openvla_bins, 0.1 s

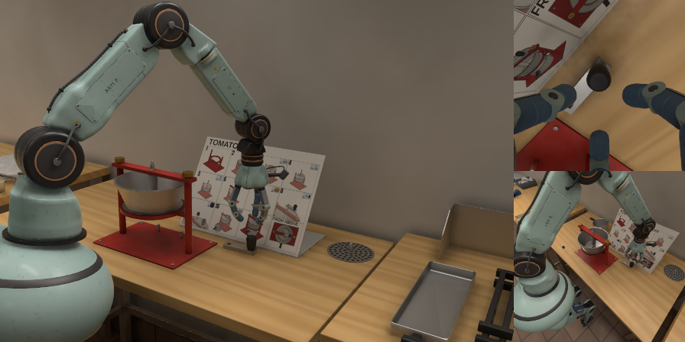R -14 124 1407, -1 96 28, -31 26 -91, 44, tips 0 -30 147, 26 15 146, -26 15 146. Base. Camera 616, 3 -96 -27

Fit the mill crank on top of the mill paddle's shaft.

128 128 129 128 128 128 79 128 128 128 128 128 128 128 128 128 128 128 128
